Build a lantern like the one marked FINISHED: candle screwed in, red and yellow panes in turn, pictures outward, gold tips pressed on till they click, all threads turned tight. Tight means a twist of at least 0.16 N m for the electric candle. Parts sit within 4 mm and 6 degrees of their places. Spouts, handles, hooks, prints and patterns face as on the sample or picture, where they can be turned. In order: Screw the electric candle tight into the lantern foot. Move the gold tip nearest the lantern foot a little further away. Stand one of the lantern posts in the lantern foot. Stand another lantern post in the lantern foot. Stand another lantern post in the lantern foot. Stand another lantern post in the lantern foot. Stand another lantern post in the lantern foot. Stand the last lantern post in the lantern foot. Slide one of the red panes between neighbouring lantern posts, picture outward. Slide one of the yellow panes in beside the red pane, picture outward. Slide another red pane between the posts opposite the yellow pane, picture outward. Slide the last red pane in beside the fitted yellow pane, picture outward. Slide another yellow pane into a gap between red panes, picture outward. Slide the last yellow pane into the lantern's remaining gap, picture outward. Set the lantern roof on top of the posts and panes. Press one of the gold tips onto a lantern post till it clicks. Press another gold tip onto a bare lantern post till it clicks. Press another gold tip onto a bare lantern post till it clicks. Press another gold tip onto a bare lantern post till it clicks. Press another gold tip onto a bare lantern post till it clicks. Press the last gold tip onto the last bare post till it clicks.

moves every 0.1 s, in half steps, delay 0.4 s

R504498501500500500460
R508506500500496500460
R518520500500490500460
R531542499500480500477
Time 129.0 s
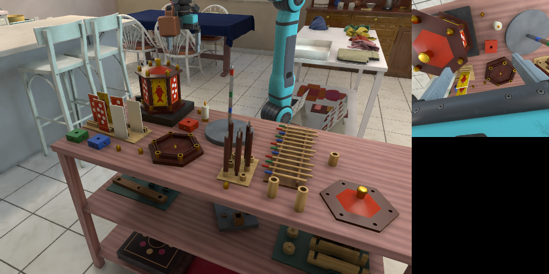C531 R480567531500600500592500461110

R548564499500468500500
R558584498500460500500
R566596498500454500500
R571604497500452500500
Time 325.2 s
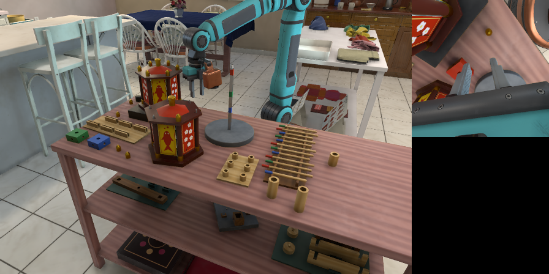C531 R493618538500600500584500555036

R503526505
hold
hold
hold
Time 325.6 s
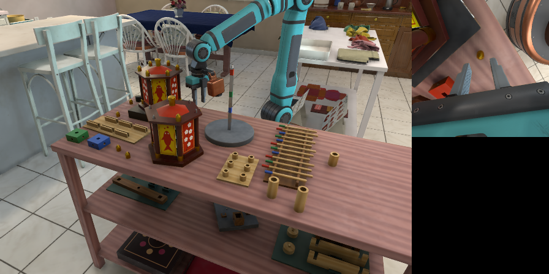C531 R494631547500600500578500562036

hold
R502508499500498502500
R502520499
R502534499
R500540500500500500500
R500538500
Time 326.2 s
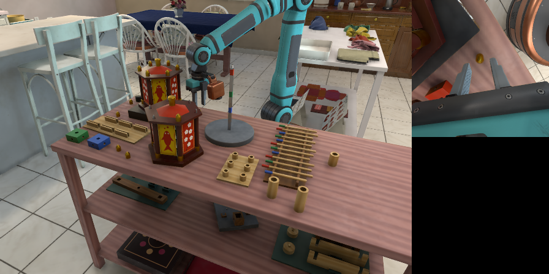C531 R494633547500600500578500562036

R500530500
R502516500
hold
hold
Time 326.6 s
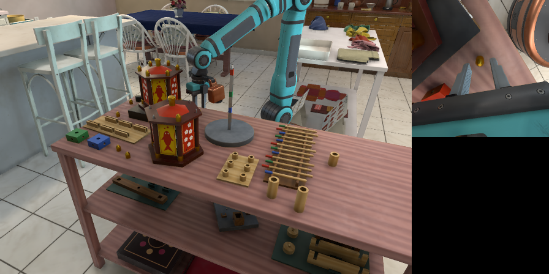C531 R494638547500600500578500563036

hold
R502498500500500500464
hold
hold
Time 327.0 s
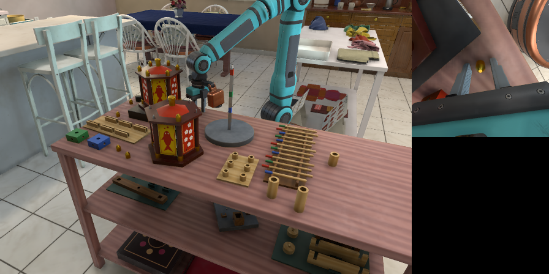C531 R494642547500600500578500563036

hold
R502486500
R502468500
R502440500
R502412499500502500500
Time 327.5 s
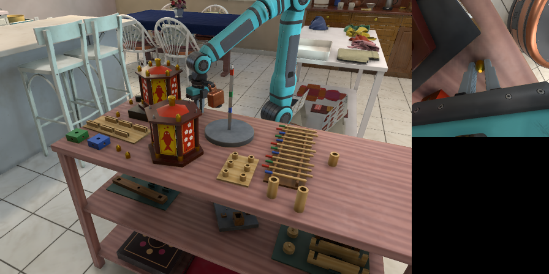C531 R494642547500600500578500563016

R502396484500508500500
R497388460500516500500
R493394435500526500500
R490404413500536500500
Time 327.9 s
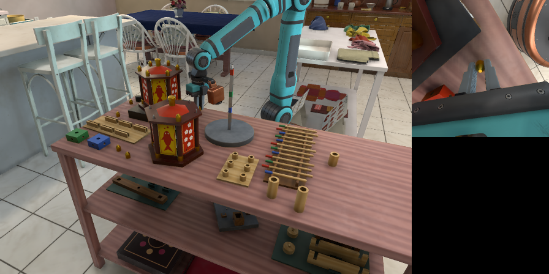C531 R494637547500600500578500563016

R490416399500542500500
R488428390500546500500
R489436386500546500500
R489438386498546500500
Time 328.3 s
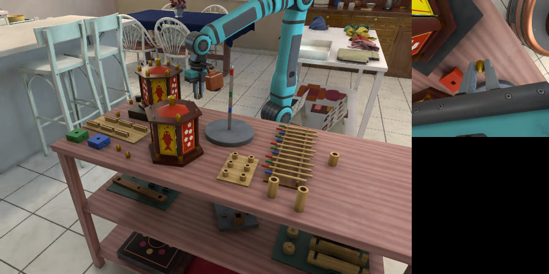C531 R494619540500600500584500555016

R489440386498546501500
R488440388498546501500
R488440388500548502500
R488440388500546500500
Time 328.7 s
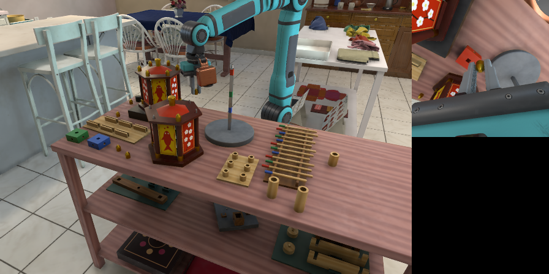C531 R491608522500600501595500532016

R489446392500544500500
R490456399498542500500
R494478416498534500500
R496504439498526500500
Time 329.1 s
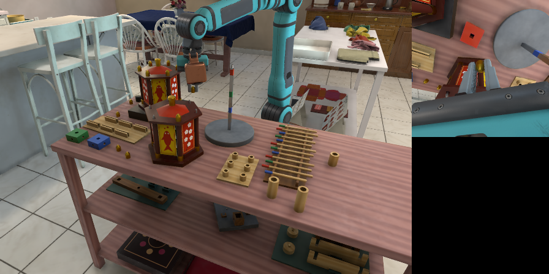C531 R489598503500600500600500505016

R498518465
R500516484500508502500
hold
hold
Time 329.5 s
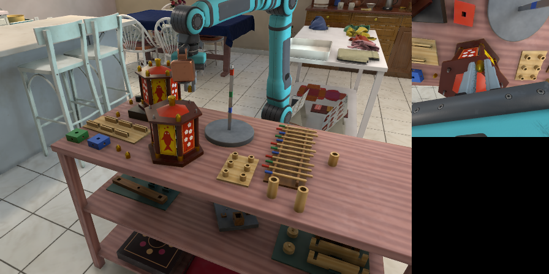C531 R487592487500600500598500482016

R502498500
hold
hold
hold
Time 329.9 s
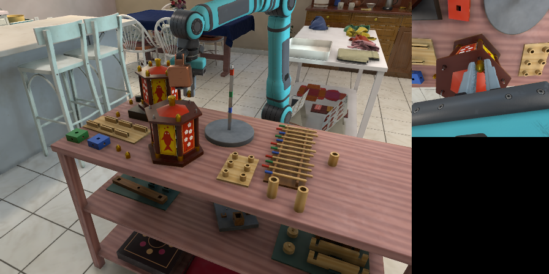C531 R487595484500600500597500478016

R501508502
R501518502
R501528502
R501530502
R503530503
R502526500
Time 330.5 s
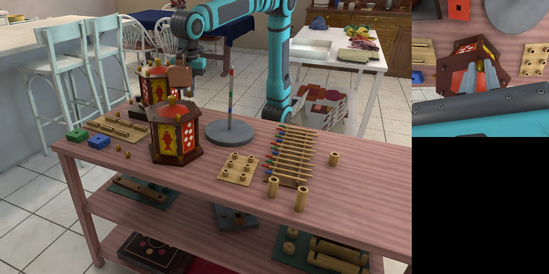C531 R487595484499600500597501478016

R502520500
hold
hold
R502504500
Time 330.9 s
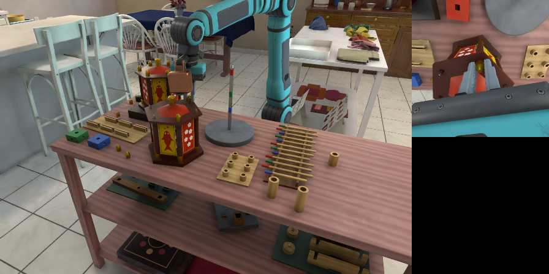C531 R487600484499600500597501478016

R502498500500500498516
hold
R503496503
hold
R503490503
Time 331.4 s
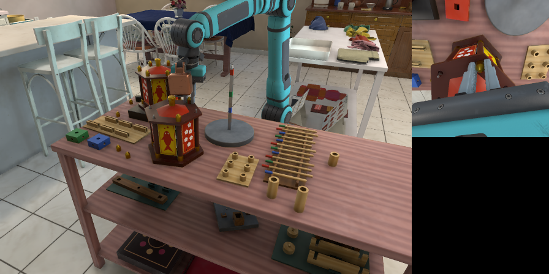C531 R487601484499600500597501478016

R502476500
R500456500
R496428499500498502500
R487412495500494502504
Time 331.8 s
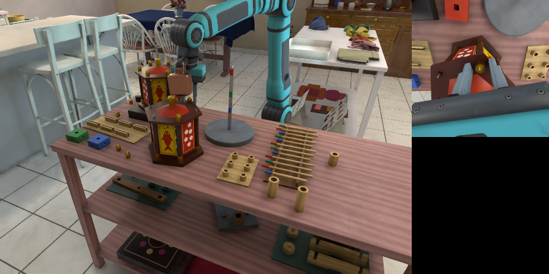C531 R487601484500600500597500478032

R461418482500486500500
R433436469500478500500
R403466458500470500500
R385488449500466500500
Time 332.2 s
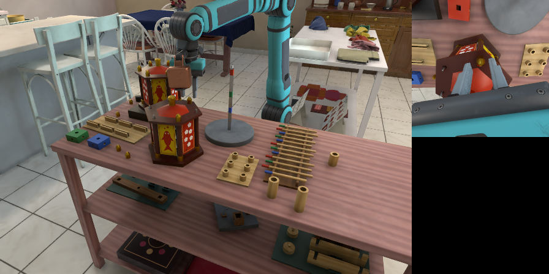C531 R486594484500600500598500478032

R377506447500462500500
R374516445500462500500
R377526447500462500500
R381538446500462500500
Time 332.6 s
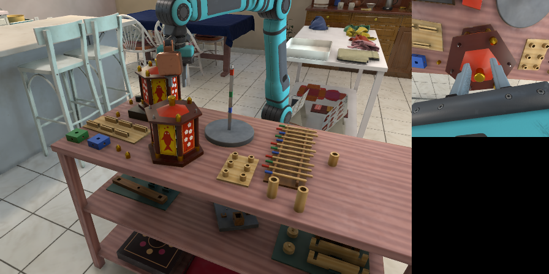C531 R475584479500600500600500491036

R387554450500464500500
R392566453500466502500
R405578458500470502500
R422588467500476502500
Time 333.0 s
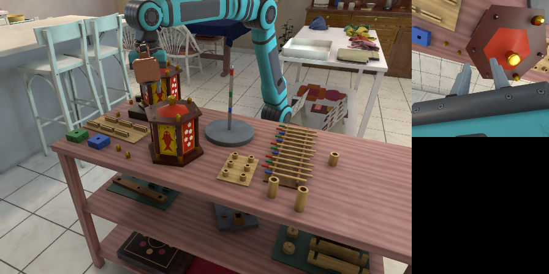C531 R454587469500600500599500512036

R450604478500484502500
R474618489
R492626498
R500626500
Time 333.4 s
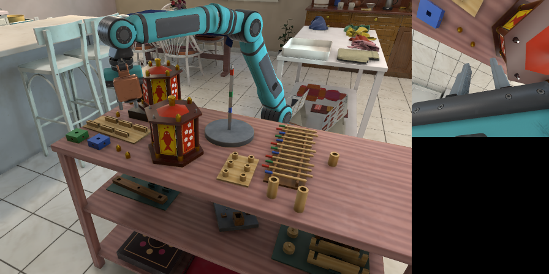C531 R437598461500600500595500531036

R502614500500500500500
R502594500
R504558501
hold
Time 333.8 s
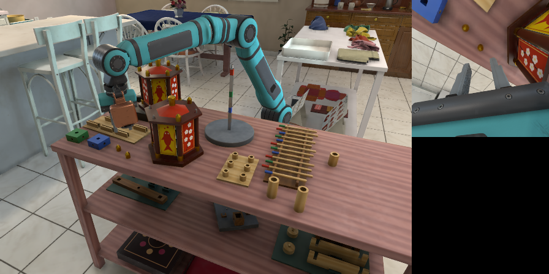C531 R432618459500600500593500536036

hold
hold
hold
R502508500
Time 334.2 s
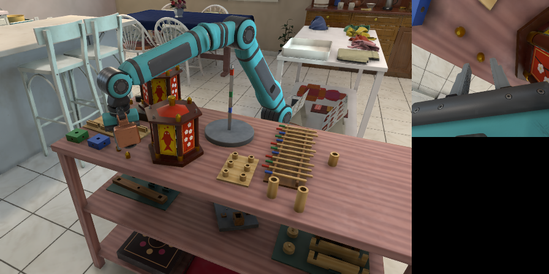C531 R432632459500600500593500536036

R502520500
R502534500
R502540500
R501538502
R502528500
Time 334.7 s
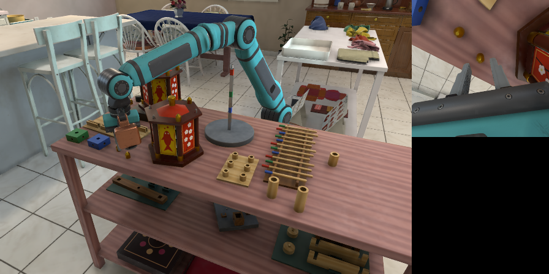C531 R432633459500600500593500536036

R501516502
hold
hold
R502496500
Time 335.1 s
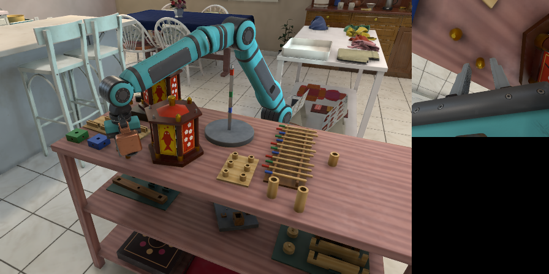C531 R432640459500600500593500536036

R502496500500500500464
hold
R502496500
hold
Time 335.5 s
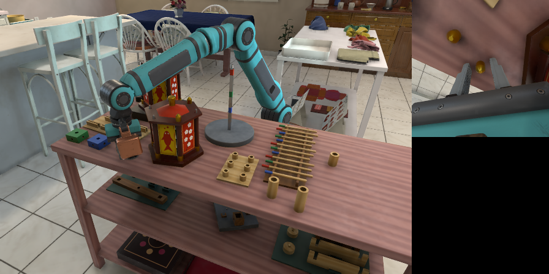C531 R432642459500600500593500536036

R502486500
R502468500
R502442500
R504414501
R502390500
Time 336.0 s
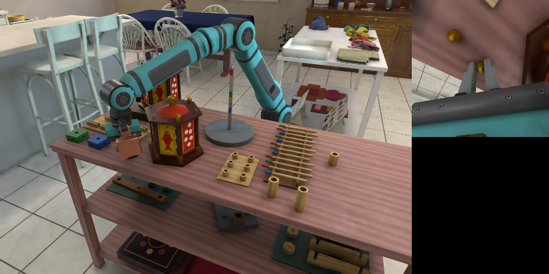C531 R432642459500600500593500536016

R504376501
R503370503
R507370504500498500500
R519374513500492500500
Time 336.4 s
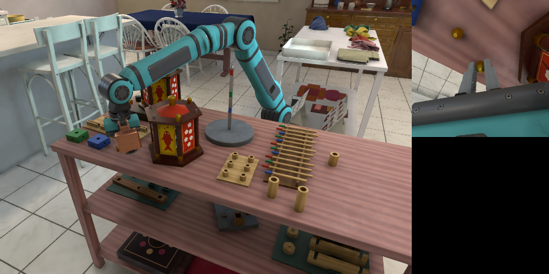C531 R432635459500600500593500536016

R539382526500482500500
R562394540500472500500
R580410550500464500500
R586430554500460500500
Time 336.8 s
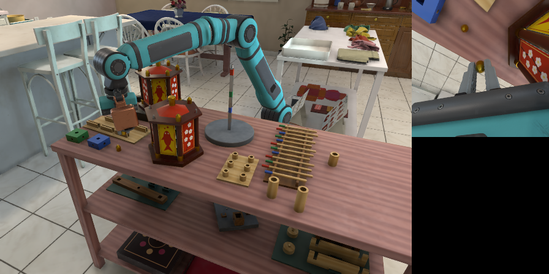C531 R432615459500600500593500536016

R584450553500460500500
R570476544500466500500
R554504534502476500500
R534518521502486500500
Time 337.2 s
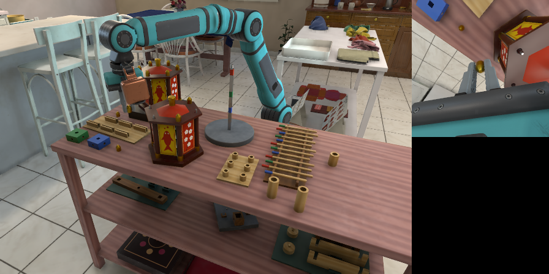C531 R438599463500600500589500546016

hold
R507506504
hold
hold
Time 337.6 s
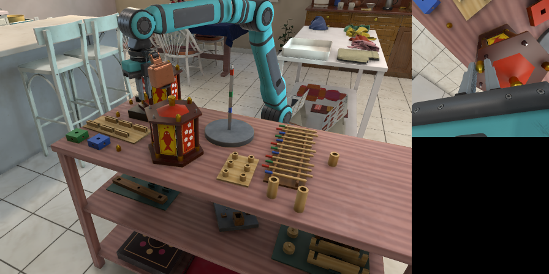C531 R452592472500600500576500565016

hold
R504508501
R504518501
R504528501
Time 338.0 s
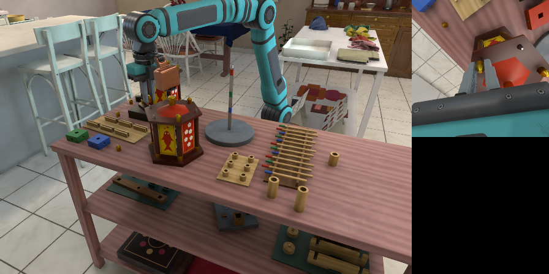C531 R453595473500600500574500567016

R502530500
R502530500
R503526503
R502520500
R502514500
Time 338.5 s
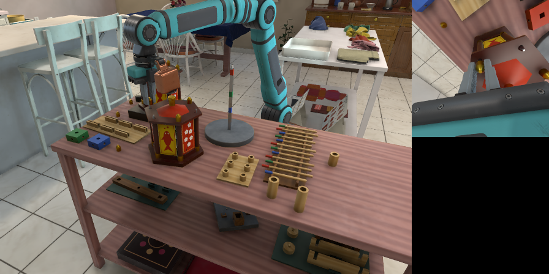C531 R454597473500600500574500567016

hold
hold
R502504500
R502498500500500500516
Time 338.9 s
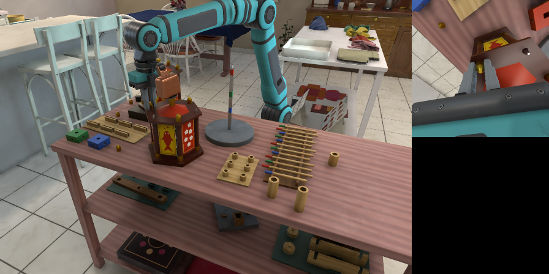C531 R454601473499600500574500567016

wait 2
R503492503
R503490503
R502474500
R502456500
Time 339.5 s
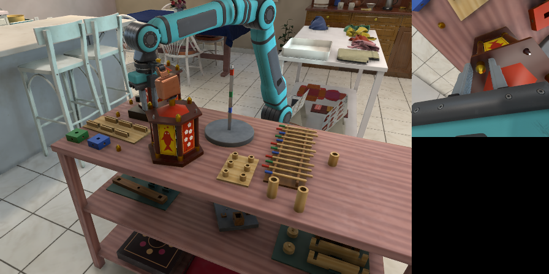C531 R454602473500600500574500567032

R499434504
R493426511500504500504
R477440527500512500500
R459468543500522500500
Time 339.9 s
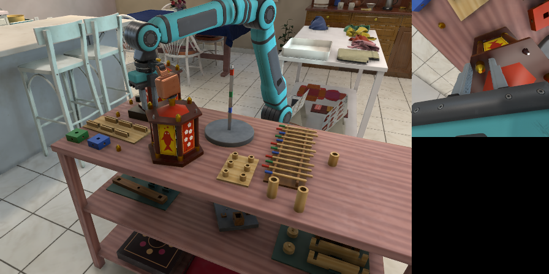C531 R454600474500600500574500567032

R437506555500532500500
R422536557500540500500
R416560539500544500500
R413576518500546500500
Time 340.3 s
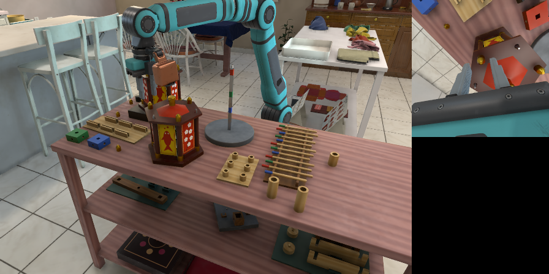C531 R452590475499600500576500565036

R417586486500546500500
R423592463500544500500
R432596442500540502500
R441598436500534502500
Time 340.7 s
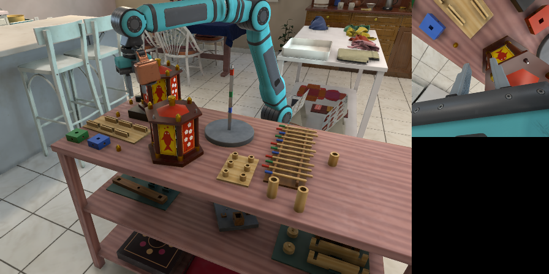C531 R441594483500600500587500549036

R457600446500526502500
R472602462500518502500
R486596480
R496582491
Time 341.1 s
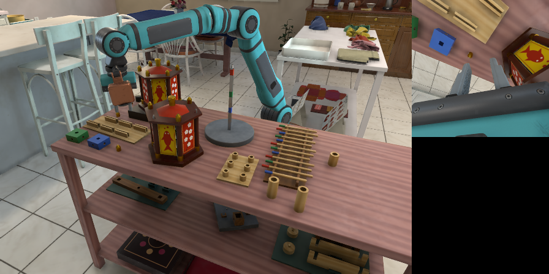C531 R427609479501600500597499525036

R500554498
R502526500
hold
hold
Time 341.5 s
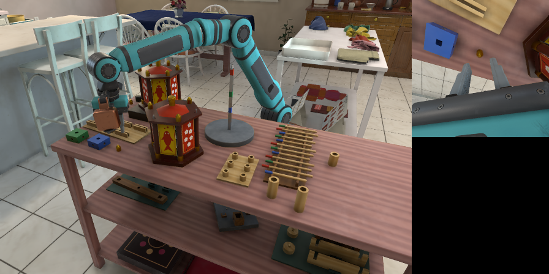C531 R421624472500600500599500513036

hold
R504508501
R504520501
R504534501
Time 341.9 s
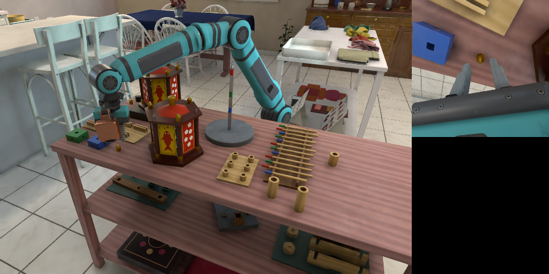C531 R421633471500600500599500512036

R502540500
R502536500
R502528500
R502514500
hold
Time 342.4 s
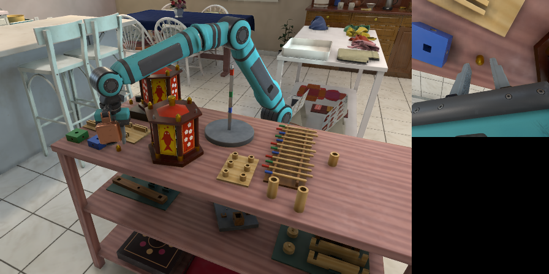C531 R421636471500600500599500512036

hold
R502498500500500500464
hold
hold
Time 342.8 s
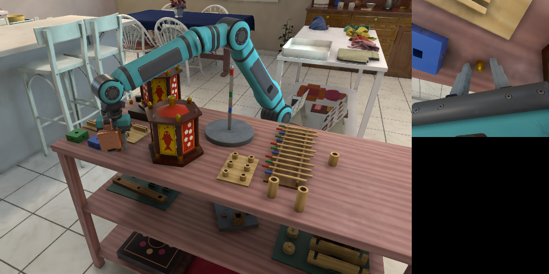C531 R421642471500600500599500512036

hold
R502494500
R502476500
R502450500
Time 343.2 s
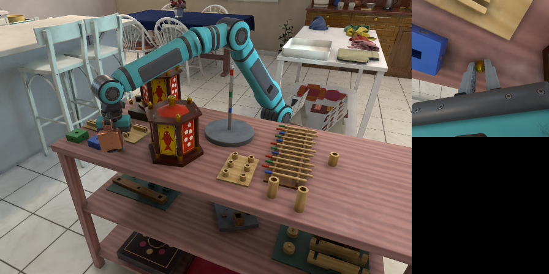C531 R421642471500600500599500512016

R501414502
R504388501
R511370498500502500500
R522362493
R541366485500506500500
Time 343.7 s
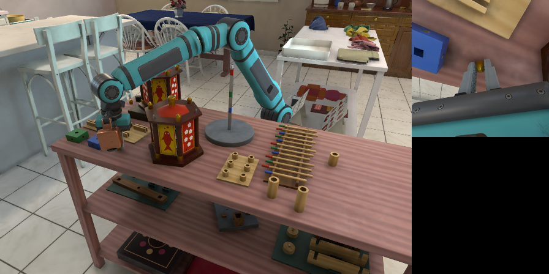C531 R421640471500600500599500512016

R561376476500508500500
R584392467500510500500
R603406459500512500500
R614422454500514500500
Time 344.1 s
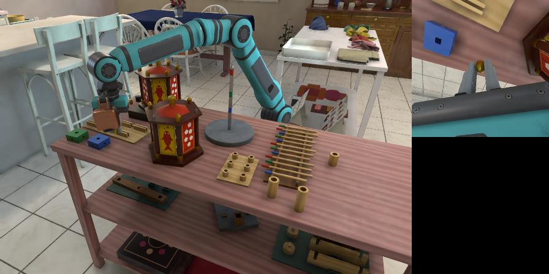C531 R422621470500600500599500512016

R619430451500514500500
R617444452500514500500
R609456457500512500500
R587486465499510498500
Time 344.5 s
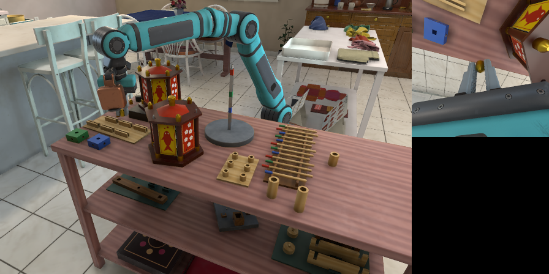C531 R433602465500600500600500507016

R561510478499508498500
R534518488
R515512496500502500500
hold
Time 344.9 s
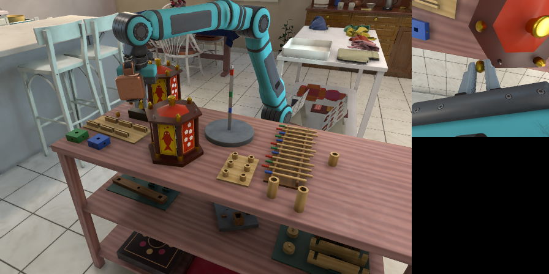C531 R452593457499600500600501498016

hold
R504498501
hold
R504504501
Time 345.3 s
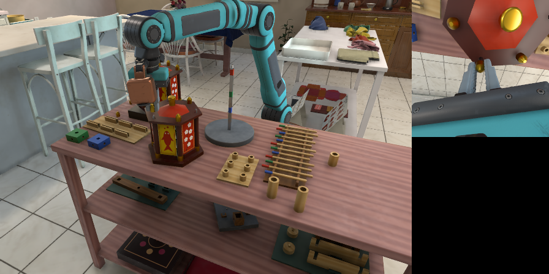C531 R460595454500600500600500495016

R502512500
R502524500
R502530500
R502530500
R502528500
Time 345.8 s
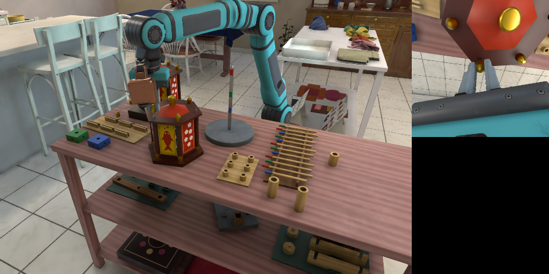C531 R460595454500600500600500495016

R502522500
R502518500
hold
hold
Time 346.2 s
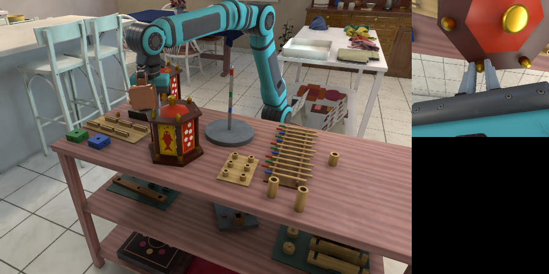C531 R460599454500600500600500495016

R502504500
R502498500500500500516
hold
hold
hold
